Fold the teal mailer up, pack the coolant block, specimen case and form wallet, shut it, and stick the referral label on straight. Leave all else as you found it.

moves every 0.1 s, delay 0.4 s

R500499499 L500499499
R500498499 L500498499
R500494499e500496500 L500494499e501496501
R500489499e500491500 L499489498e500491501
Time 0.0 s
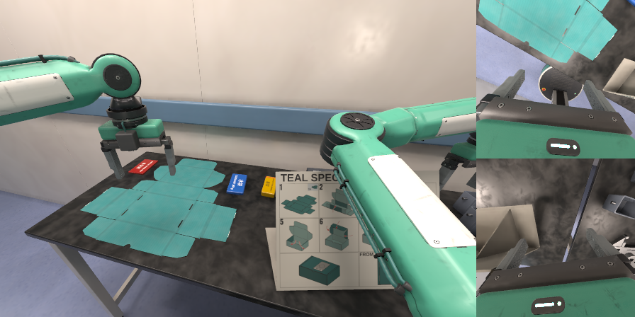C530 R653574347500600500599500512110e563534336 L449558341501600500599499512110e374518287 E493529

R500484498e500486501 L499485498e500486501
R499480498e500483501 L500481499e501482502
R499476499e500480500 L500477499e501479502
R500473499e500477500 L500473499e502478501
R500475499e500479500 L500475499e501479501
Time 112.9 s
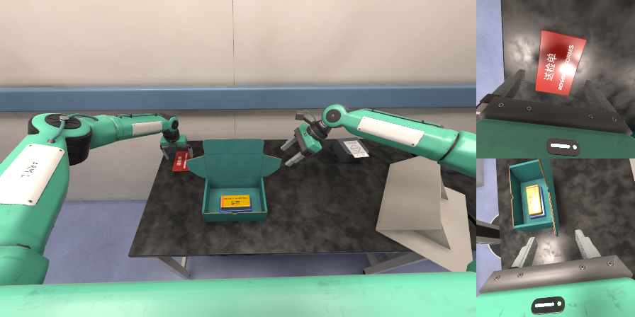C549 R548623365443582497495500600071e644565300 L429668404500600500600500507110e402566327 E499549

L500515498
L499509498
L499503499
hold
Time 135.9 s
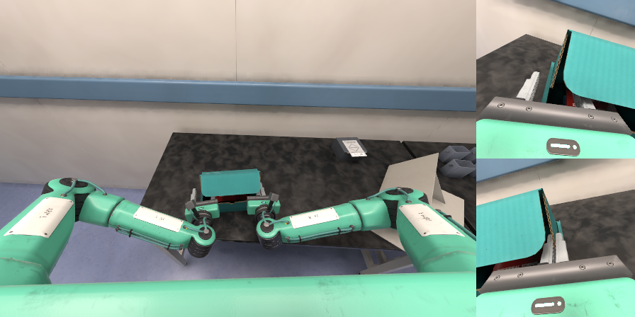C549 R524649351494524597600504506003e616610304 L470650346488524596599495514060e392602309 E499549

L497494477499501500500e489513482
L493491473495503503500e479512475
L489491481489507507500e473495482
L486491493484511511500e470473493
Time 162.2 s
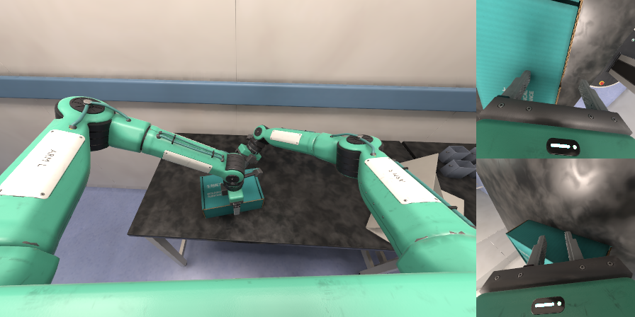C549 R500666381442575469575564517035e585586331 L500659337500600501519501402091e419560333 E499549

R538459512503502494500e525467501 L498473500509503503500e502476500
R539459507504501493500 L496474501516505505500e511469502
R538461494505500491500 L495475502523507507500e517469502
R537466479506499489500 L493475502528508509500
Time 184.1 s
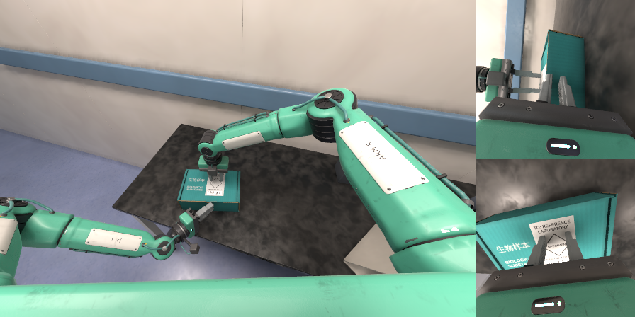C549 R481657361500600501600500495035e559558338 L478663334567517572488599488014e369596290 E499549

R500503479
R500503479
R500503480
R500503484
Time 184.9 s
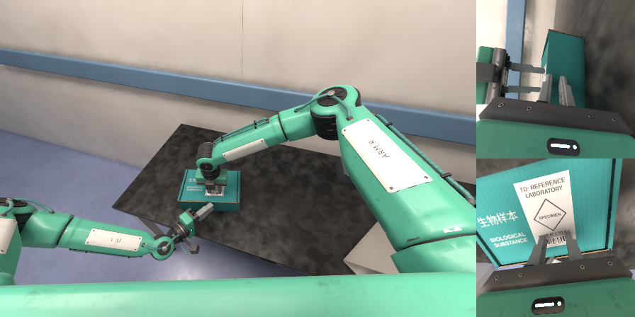C549 R480658347500600501600500495035e560556338 L478663334567517573488599488014e369596290 E499549

hold
R501504498
R501505498
hold
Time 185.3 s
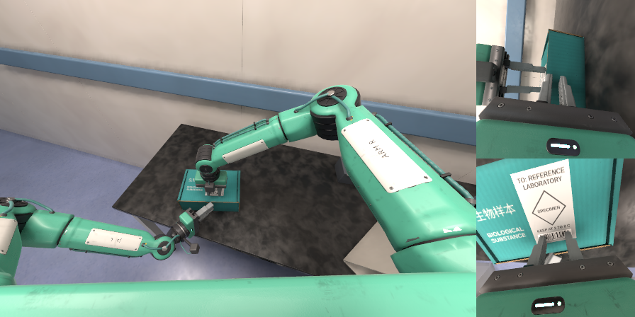C549 R480658345500600501600500495035e560556338 L478663334567517573488599488013e369596291 E499549

hold
R501504498
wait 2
R501498498499500500540 L501499500500500500537
R501491498499500500540
R502477499500500500535
R508466500 L502499496
R524465500501502500500e524474500 L501498486
R541470501502503500500e537471498 L501497475
R554474502504504500500 L504496470
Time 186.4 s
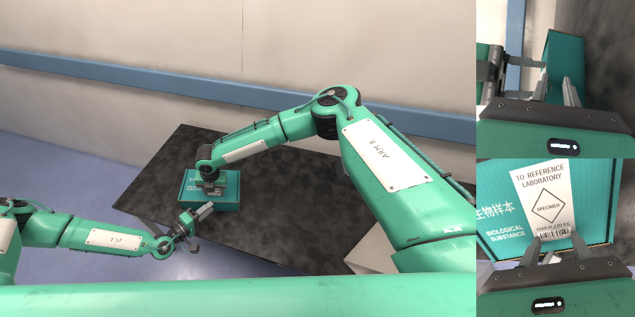C549 R480657344500600500600500495066e561556338 L478663334567517573489599488038e369596290 E499549

R559476502504505499500 L510496470499501501500
R561476502504505499500e554476487 L521495473e508511503
R561477502503505499500e554477483 L531494475499502501500e517516510
R560478502503505499500e554480479 L539493477500503501500e522519513
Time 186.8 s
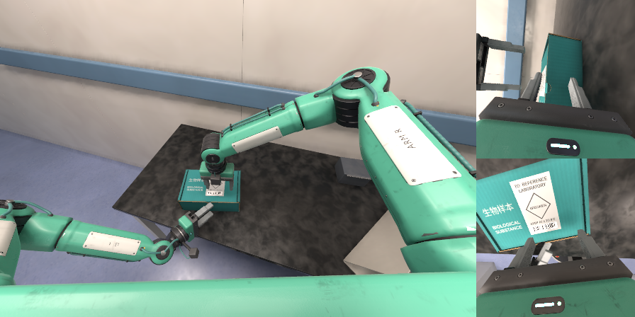C549 R489644345500600502600500493080e571545338 L478663329567517573489599488051e368597289 E499549

R561478502504505499500e555482475 L542493478500503501500e526521513
R561477501504505499500e555484470 L543493477499503501500e529522513
R561477501504505499500e554486466 L542493477499504501500e530521512
R560477500504505499500 L542494477499504501500e532521511
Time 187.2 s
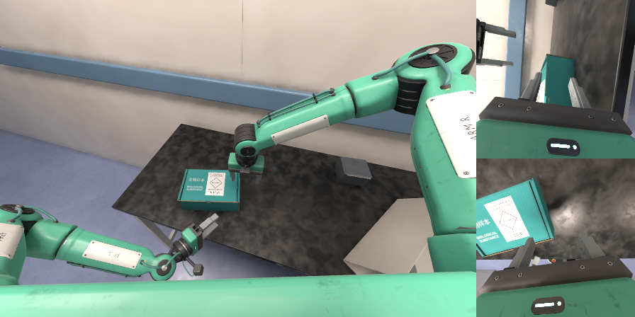C549 R514633346501600508599500486080e595534332 L486660317568519571487598486051e371601289 E499549

R560478499503505499500e557505458 L542493477499503501500e535521511
R560479497503505499500e556512453 L542493477499503501500e537521510
R560480494504505498500e551512450 L542493478499503501500e538521508
R559480491504504498500e548519446 L541493478499503501500e540519507
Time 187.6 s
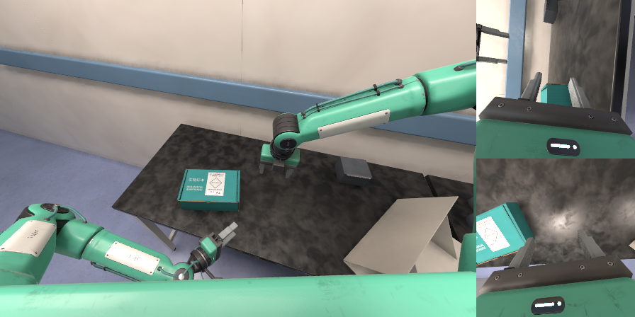C549 R539624347502599514598501478080e618527319 L503657308571520568485598486051e382610294 E499549

R558480488503505498500 L540493477499503501500e541518505
R558482485503505498500 L541493477500504500500e542517503
R557482482504505498500 L541493477500504500500e543516501
R557483478504505498500 L541493477499503501500e544515500
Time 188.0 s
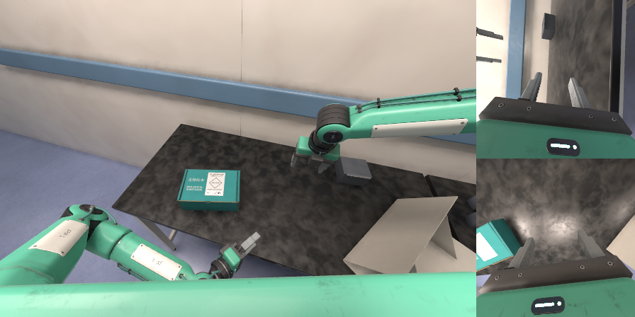C549 R565615345504598519596501471080e642529298 L521655299573522564483597486051e398620298 E499549

R557483476503504498500 L541493477499503501500e544513498
R557484475503504498500 L539493478499503501500e542511496
R557484475503505497500 L535494481499503501500e538508496
R557484475503505497500 L525495485e528505497
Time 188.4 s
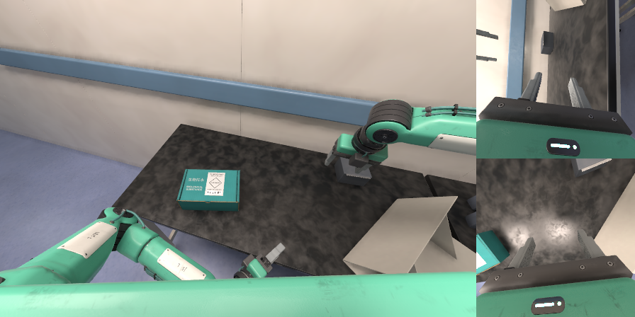C549 R589607340507597524594502465080e659539271 L539652289576523560481597486051e416628299 E499549

R556484475503505498500 L515496491
R557484475504505498500 L506498496500501500500
R557484475504505497500 L501499498
R557483475503504497500e487530464
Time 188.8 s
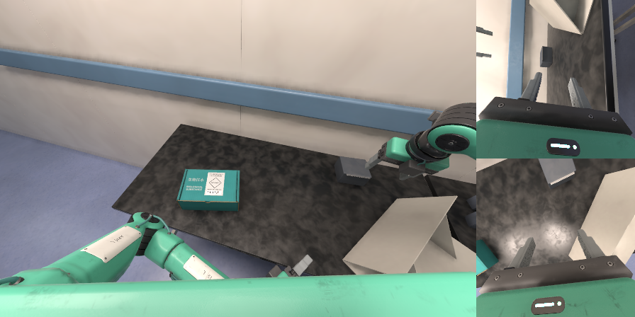C549 R614600330511595529591502459080e665557241 L556650281578526557479597485051e433633298 E499549

R557483475503504498500e486528471
R555484476503505498500e488521476
R552485477503505498500e490514481
R538489482502503498500
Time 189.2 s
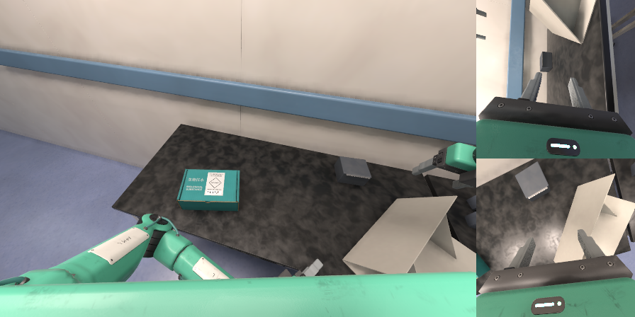C549 R638594319515593533588503453080e661574219 L560649279579526556479597485051e438634297 E499549

R525492489501502498500
R512495495e500495495
R503497498
hold
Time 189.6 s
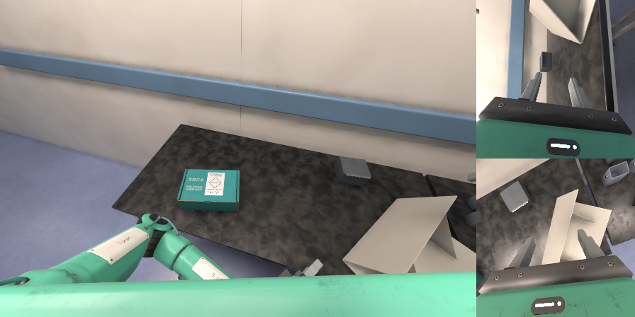C549 R661588309519591536585503448080e656584209 L560649279579526556479597485051e438634297 E499549

hold
hold
hold
R498498499
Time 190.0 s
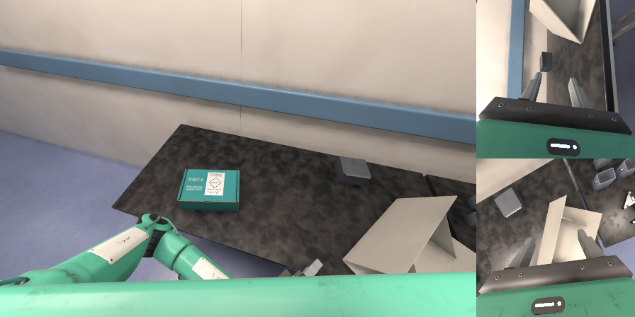C549 R668586306520591537585502447080e655583206 L560649279579526556479597485051e438634297 E499549

R497498500 L498500499
hold
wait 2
B499498500
B493493500
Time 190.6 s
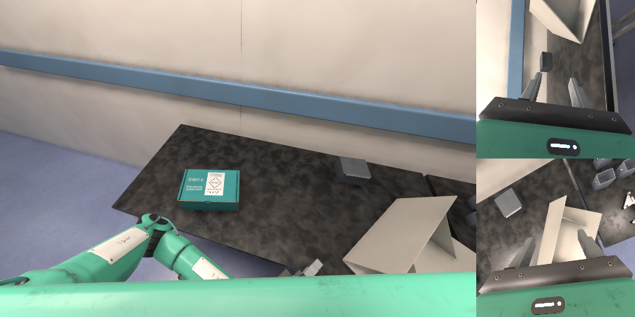C549 R668586307521591537585502447080e655583206 L560649279579526556479597485051e438634297 E499549

B486485501
B478477501
B471470500
B464463499
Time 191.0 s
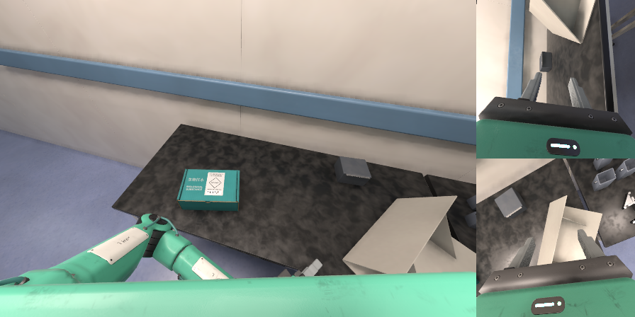C549 R668586307521591537585502447080e655583206 L560649279579526556479597485051e438634297 E499549

B459457500
B456454500
B454452500
B454452500
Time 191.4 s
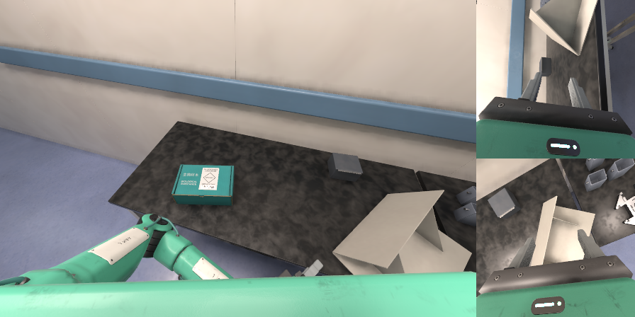C549 R668586306521591537584502447080e655583205 L561649278579526555479597485051e439634296 E499549

B455453500
B457455500
B461459500
B466464500
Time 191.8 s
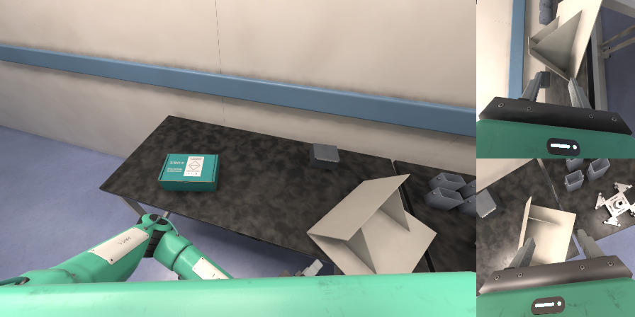C549 R668586307521591537585502447080e655583206 L560649278579526556479597485051e438634297 E499549

B472471500
B479478500
B487487500
hold
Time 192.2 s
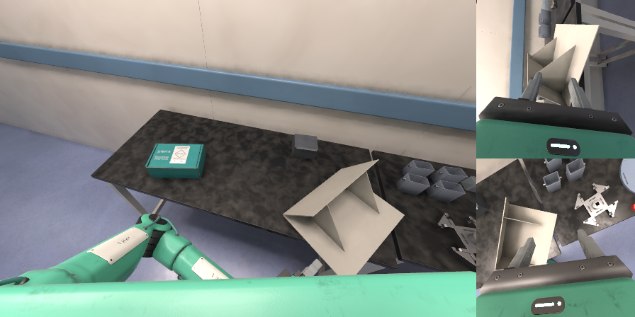C549 R667586307521591537585502447080e655583207 L560649279579526556479597485051e437634298 E499549

hold
hold
hold
hold
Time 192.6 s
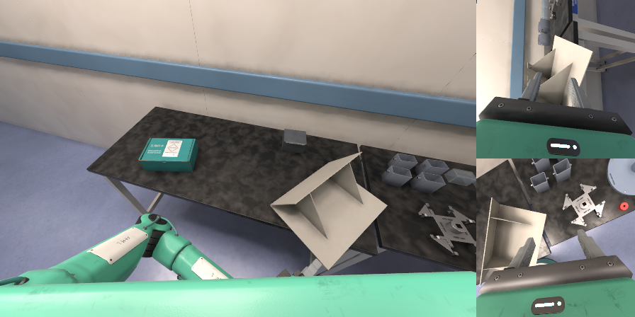C549 R667586307521591537585503447080e654583207 L559649279579526556479597485051e436634298 E499549

hold
hold
hold
R498499499 L499500499
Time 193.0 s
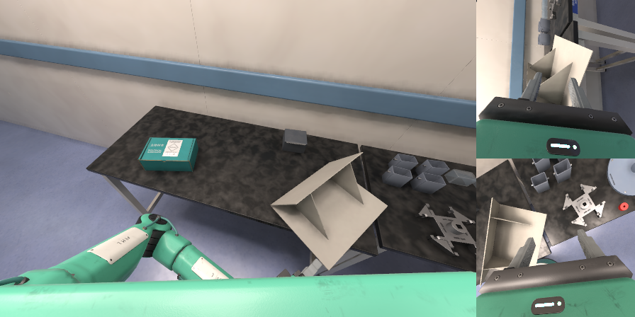C549 R667586307521591537585502447080e656583206 L560649279579526556479597485051e438633297 E499549

R499504499e500505500 L500504499e501505500
R500512498e500513500 L500512499e501513500
R500520498e500520499 L499520499e500520500
R499524499e499522498 L499525499e500523499
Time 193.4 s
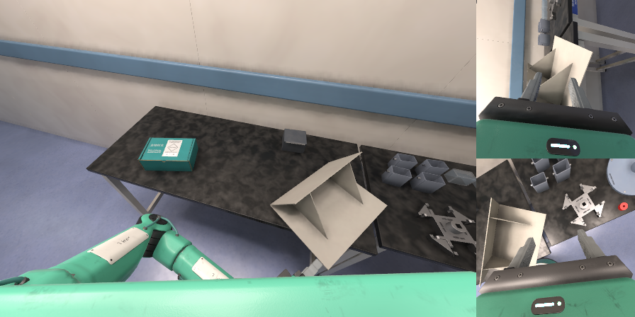C549 R667586307521591537585502447080e655583206 L560649279579526556479597485051e437634297 E499549

R498524499e499522499 L499525499e500523499
R498522499e500522499 L499523499e500522499
R499520499e500521500 L499521499e501521500
R499518499e500520501 L499519499e501520501
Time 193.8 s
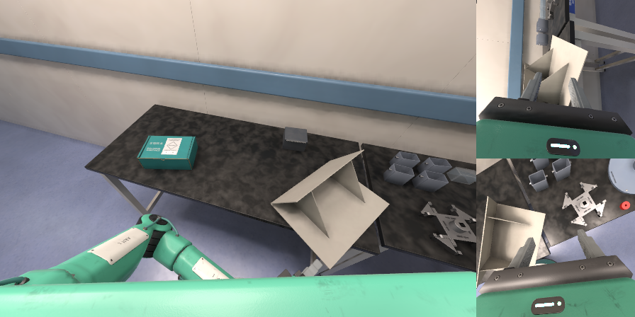C549 R668587307521591537585502447080e655583206 L560650279579526556479597485051e438634297 E499549

R499514499e501519503 L499514499e502519502
R499507499e502514503 L499507499e502514502
hold
hold
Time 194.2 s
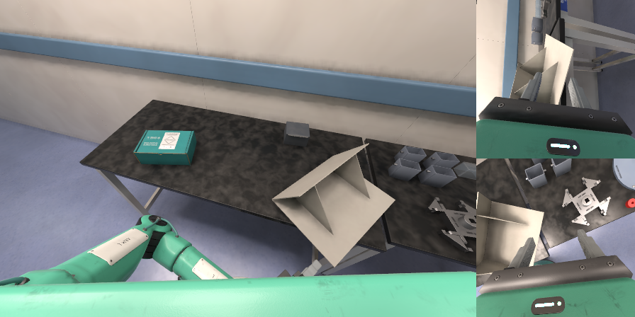C549 R668588307521591537585502447080e655584205 L560651279579526556479597485051e437634296 E499549

hold
hold
L502502501501500498500
L506505503502501496500
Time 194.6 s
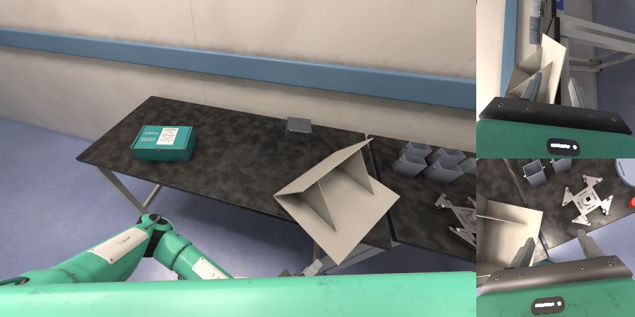C549 R668586307521591537585502447080e655583206 L560649278579526556479597485051e438634297 E499549

L512509505505502493500
L516513508507502491500
L520515510507502490500e512502496
L522515511507503490500e517501498
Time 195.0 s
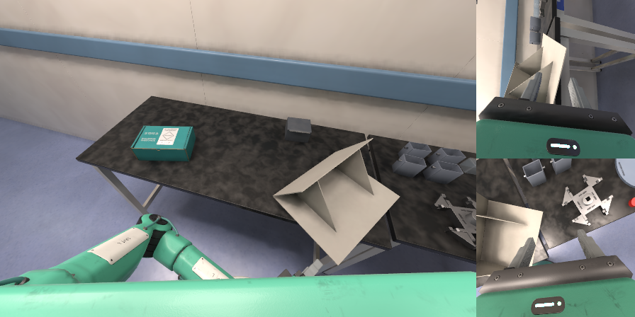C549 R668586307521591537585502447080e655583206 L561649279579525556480597486051e438634297 E499549

L523511512505502492500e519500499
L522507513503501495500e520500499
L523503513e520498501
L522501513501500499500e520497502
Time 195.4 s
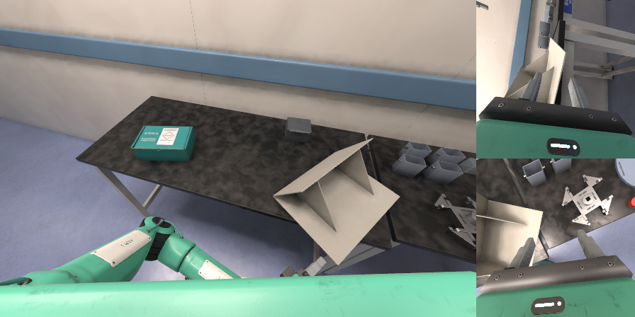C549 R668586307521591537585502447080e655583206 L568655282583510555491599494051e441635295 E499549

L522500514
L522500514500500500500
L519500512
L515499510
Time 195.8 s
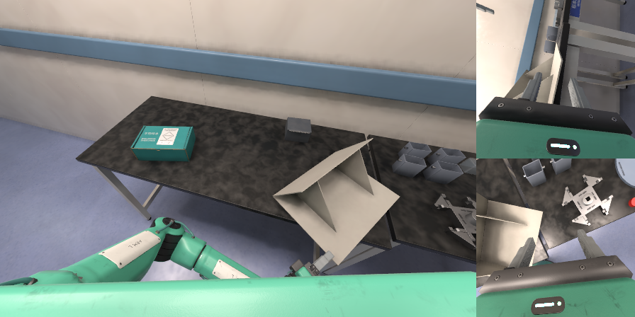C549 R668586307521591537585502447080e655583206 L578658288584501553500600500051e449635295 E499549

L514499508
L513499508
L508499504
hold
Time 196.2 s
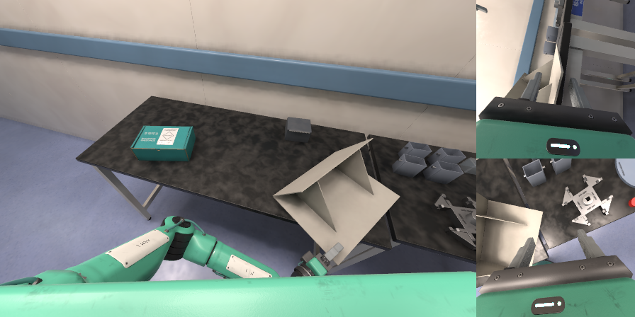C549 R667586307521591537585502447080e655583206 L587659294584500554500600500051e456633295 E499549

hold
hold
L499499499500500500460
L499499499500500500460
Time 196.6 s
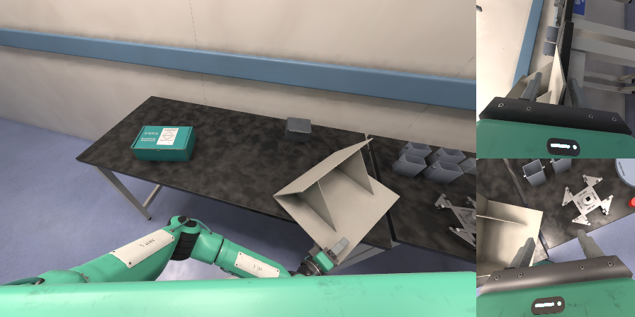C549 R667586307521591537585502447080e655583206 L593659297584500554500600500051e461632295 E499549

L499499499500500500461
hold
hold
hold
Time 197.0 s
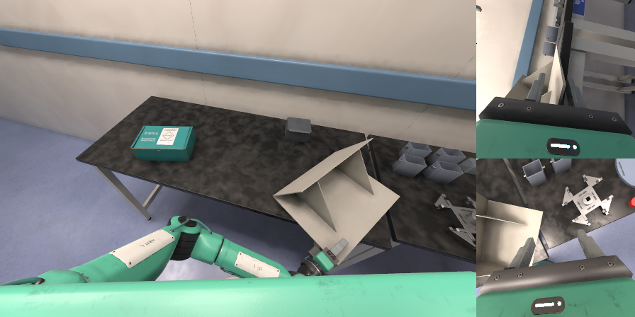C549 R667586307521591537585502447080e655583206 L593659297584500553500600500028e461633295 E499549

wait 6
L499495500499500499500e502497503
L499489500497500497500
L499484500495500496500
L498482500495500496500
L498482500495500496500
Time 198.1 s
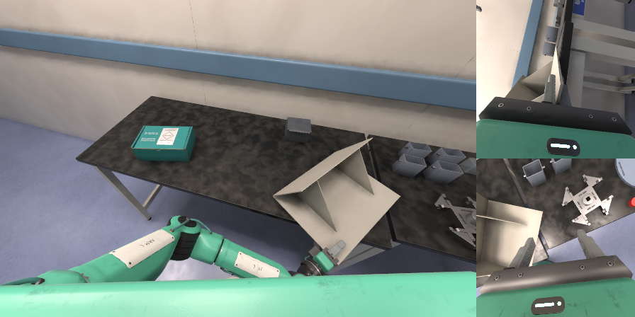C549 R667586307521591537585502447080e655583206 L593659297584500553500600500003e461633295 E499549

L498481500495500496500
L498479501494500495500e498496505
L497477502493500495500
L496475503493500494500
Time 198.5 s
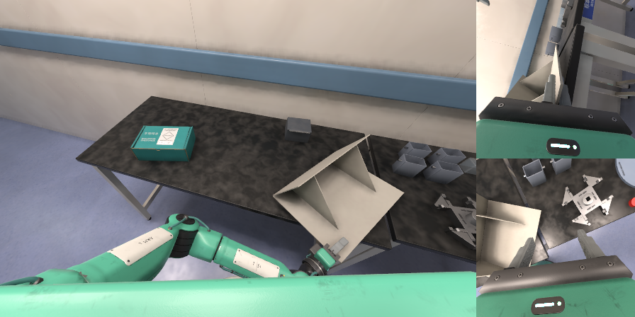C549 R667586307521591537585502447080e655583206 L592652298584500554505600492003e460632296 E499549

L496474504493500494500
L495474504493500494500
L495475505493500493500e495496506
L496481504495500494500
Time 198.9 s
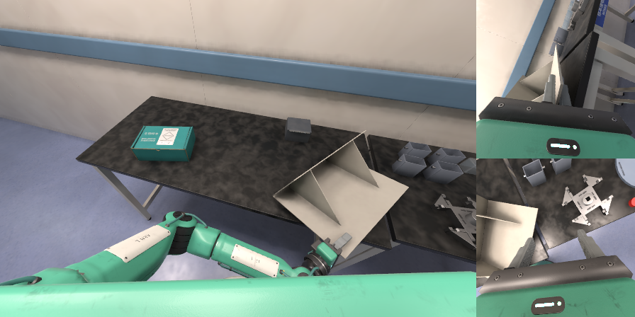C549 R667586307521591537585502447080e655583206 L592644299584500554512598482003e458631298 E499549

L498489501
hold
L499498499
hold
